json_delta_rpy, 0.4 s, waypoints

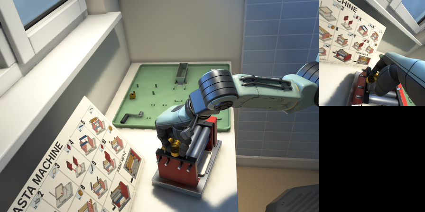R 268 608 153, 0 0 -100, 97 24 0, 8, tips 13 37 148, 22 74 150, 9 54 76, -14 52 68. Base. Camera -211 913 720, 70 -40 -59, -56 -82 -11

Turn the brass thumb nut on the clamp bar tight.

{"arm": {"position": {"x": -0.2, "y": -1.4, "z": 1.8}, "rotation": {"roll": -0.3, "pitch": 0.0, "yaw": -11.3}, "grip": 0.00, "thumb": {"thumb_x": 12.4, "thumb_y": 30.1, "thumb_z": -11.0}, "index": {"index_x": 4.1, "index_y": -26.6, "index_z": -11.1}, "middle": {"middle_x": 0.0, "middle_y": 0.1, "middle_z": 0.2}, "ring": {"ring_x": 0.0, "ring_y": 0.1, "ring_z": 0.0}}, "base": {"forward": 0.1, "left": 0.0, "turn_left": 0.0}}
